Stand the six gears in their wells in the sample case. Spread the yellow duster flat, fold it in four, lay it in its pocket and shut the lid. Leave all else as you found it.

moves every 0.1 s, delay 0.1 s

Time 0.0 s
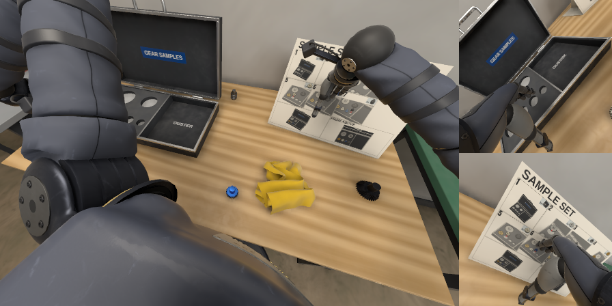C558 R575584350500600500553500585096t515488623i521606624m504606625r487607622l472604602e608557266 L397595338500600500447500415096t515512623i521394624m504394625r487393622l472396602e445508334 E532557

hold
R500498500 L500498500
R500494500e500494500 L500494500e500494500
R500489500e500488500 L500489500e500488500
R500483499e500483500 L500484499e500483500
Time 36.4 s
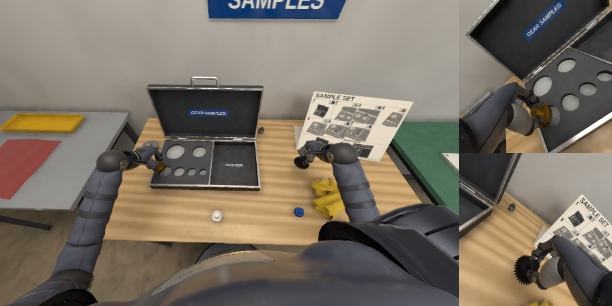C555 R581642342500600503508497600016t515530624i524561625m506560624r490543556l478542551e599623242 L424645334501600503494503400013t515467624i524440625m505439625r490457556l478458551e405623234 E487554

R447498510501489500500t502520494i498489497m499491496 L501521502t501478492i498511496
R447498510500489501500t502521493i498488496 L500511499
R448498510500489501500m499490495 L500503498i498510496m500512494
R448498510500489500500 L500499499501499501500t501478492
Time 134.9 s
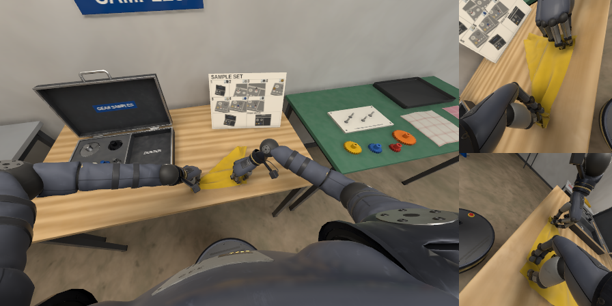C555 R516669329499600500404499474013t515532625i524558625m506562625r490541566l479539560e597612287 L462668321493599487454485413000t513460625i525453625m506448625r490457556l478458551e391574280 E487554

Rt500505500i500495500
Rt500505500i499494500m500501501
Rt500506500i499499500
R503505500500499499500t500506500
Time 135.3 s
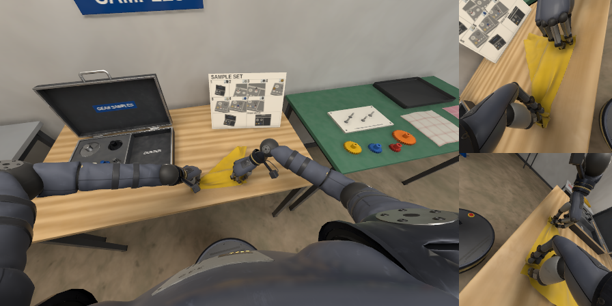C555 R516669329499600500404499474008t515536625i524555626m506563625r490541566l479539560e597612287 L462668321493599487454485413000t513460625i525453625m506448625r490457556l478458551e391574280 E487554

Rt500506499i500501499
Rt500507499
Rt500506499
hold
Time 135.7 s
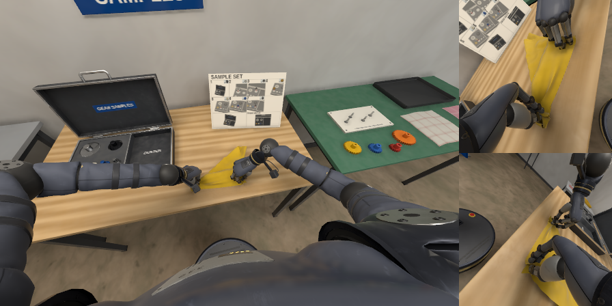C555 R516669329499600500404499473003t515542625i524556626m506563625r490541566l479539560e597612287 L462668321493599487454485413000t513460625i525453625m506448625r490457556l478458551e391574280 E487554

Rt500505499
Rt501505498i499496499m500498499
Rt502513495i498492497m500494498r500500497l500500498
Rt503520491i497488496m499490497
Rt503521491m499491497r500500497l501500497
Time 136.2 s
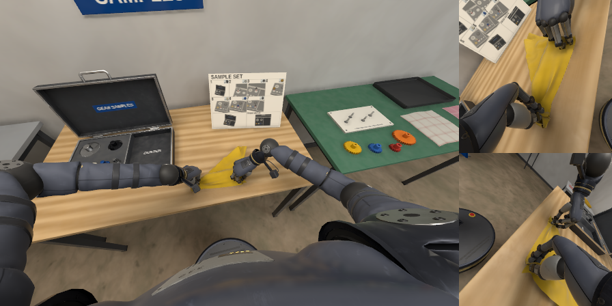C555 R516669329499600500404499473000t515544624i524556626m507562624r490541564l479539559e597612287 L462668321493599487454485413000t513460625i525453625m506448625r490457556l478458551e391574280 E487554

Ri498488496r500500497
Rm500493497r500500497l501501498
Rr500500497l500500498
Rr500500497l500500498
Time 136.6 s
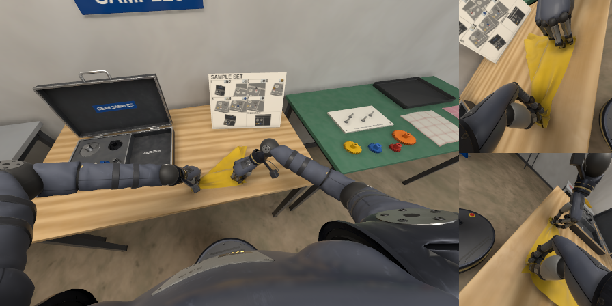C555 R516669329499600500404499473000t515544624i525556626m506560624r490540561l479540556e597612287 L462668321493599487454485413000t513460625i525453625m506448625r490457556l478458551e391574280 E487554

Rl500500498
Rr500501497l500501498
Rl500501498
Rm499492497l500501498
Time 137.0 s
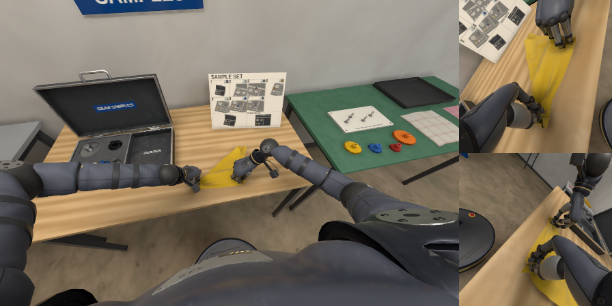C555 R516669329499600500404499473000t515544624i525556626m506560624r490541557l479541552e597612287 L462668321493599487454485413000t513460625i525453625m506448625r490457556l478458551e391574280 E487554

Rr499501499
Rl500501499
Rr499501499
Rr500501499
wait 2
R501494503r500501500 L500490503
R501482506 L499478507
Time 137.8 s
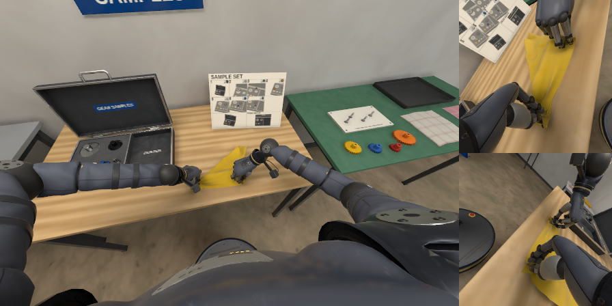C555 R516668329500600500404500473000t515544624i525556626m505559624r490543556l478542551e597612287 L462666322493599487454485413000t513460625i525453625m506448625r490457556l478458551e391573280 E487554

R499466511500501500500i496488495m500493497 L498466510
R499457513 L498459511e495469503
R498452515500503501500 L498455514501500499500e495465502
R498452518500505501500t503521491 L498454516502500499500
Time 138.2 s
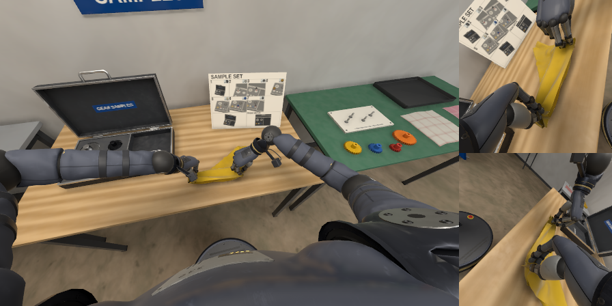C555 R516653333499600500403500474000t514544624i523556626m506559624r490543556l478542551e598609291 L461652326493599487454485413000t513460625i525453625m506448625r490457556l478458551e389564280 E487554

R497454521500507501500 L497455519502500499500
R497455523500509502500 L496456521502500499500
R497456525500512502500 L496457523503500498500e496474496
R496457527501514503500 L496457524505500497500e498476496
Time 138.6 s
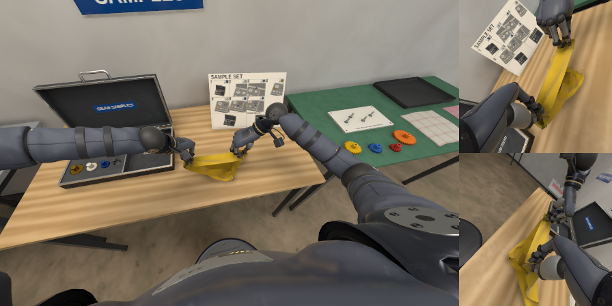C555 R514633343497600501401497486000t514544624i523556626m506559624r490543556l478542551e597603298 L460632334495599491454489412000t513460625i525453625m506448625r490457556l478458551e387551279 E487554

R496459528501515504500 L495459525506500497500e499478496
R497461529501516504500 L495461526505500497500e499483496
R497460530501517503500 L495461527505500497500e500485497
R496462530501517503500 L495461527506500497500
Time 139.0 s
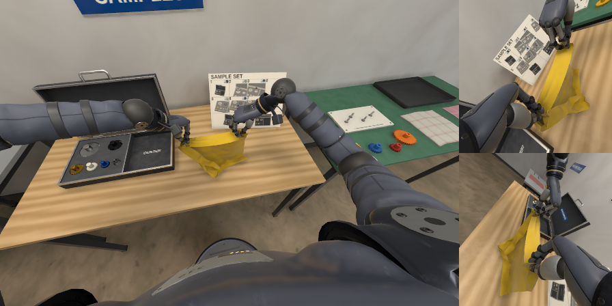C555 R512614356492600503401492510000t514544624i523556626m506560624r490543556l478542551e595598305 L458614346500600499453499412000t513460625i525453625m506448625r490457556l478458551e386541278 E487554

R496461530501517504500 L495461527506500497500
R496461529501517504500 L495461526506500497500
R496461529501517504500 L495461526506500497500
R496462529501517504500 L495462526506500497500e504489501
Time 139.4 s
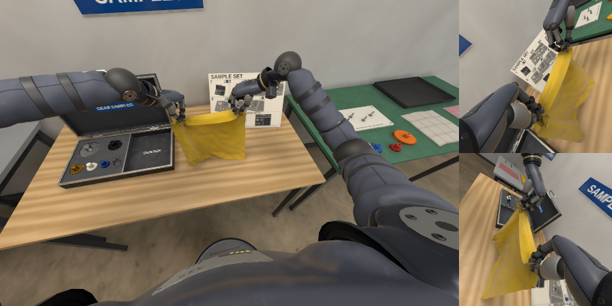C555 R510595371487599507409486538000t514544624i523556626m506560624r490543556l478542551e589590313 L456594360505599509453510412000t513460625i525453625m506448625r490457556l478458551e387536277 E487554

R496463528501517503500 L495464526505500497500
R497465526502515503500 L496465524505500497500
R498473521502512503500 L496473518504500498500
R498481514501509502500 L497481512503499499500
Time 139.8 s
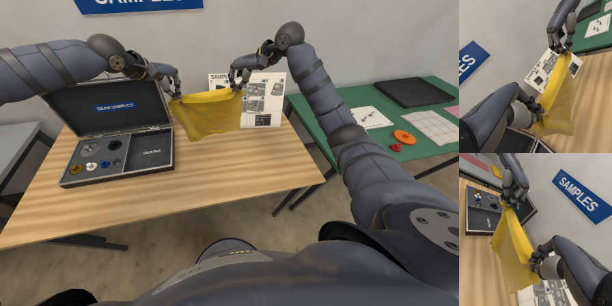C555 R508580382484598511420481557000t514544624i523556626m506560624r490543556l478542551e583583319 L454580370509598516454518413000t512460625i525453625m506448625r490457556l478458551e389533278 E487554

R499490507i498488495 L499491506
L500497502501500500500
hold
hold
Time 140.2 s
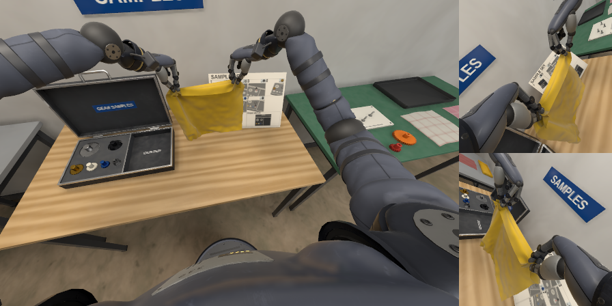C555 R508578384484598512422480560000t514544624i524556626m506560625r490543556l478542551e582581320 L454577372509598517454520413000t512460625i525453625m506448625r490457556l478458551e390533279 E487554

hold
hold
hold
hold
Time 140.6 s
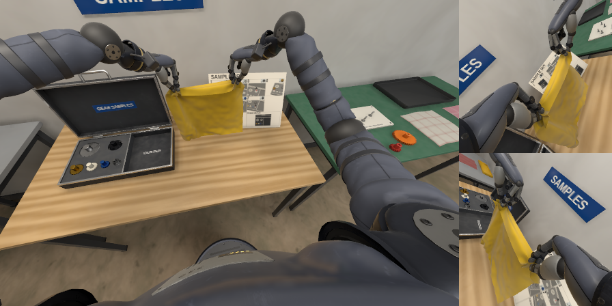C555 R508578384484598512422480560000t514544624i524556626m506560625r490543556l478542551e582581320 L454578372509598517454520413000t512460625i525453625m506448625r490457556l478458551e390533279 E487554

hold
hold
hold
hold
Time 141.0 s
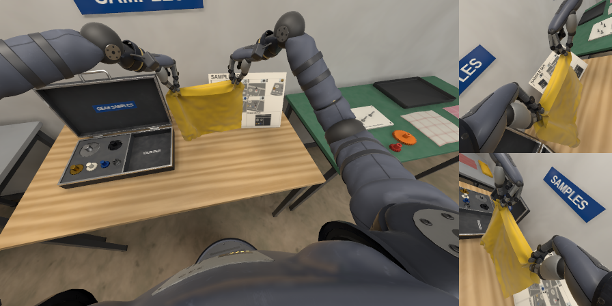C555 R508578384484598512422480560000t514544624i524556626m506560625r490543556l478542551e582581320 L454578372509598517454520413000t512460625i525453625m506448625r490457556l478458551e390533279 E487554

hold
hold
hold
hold
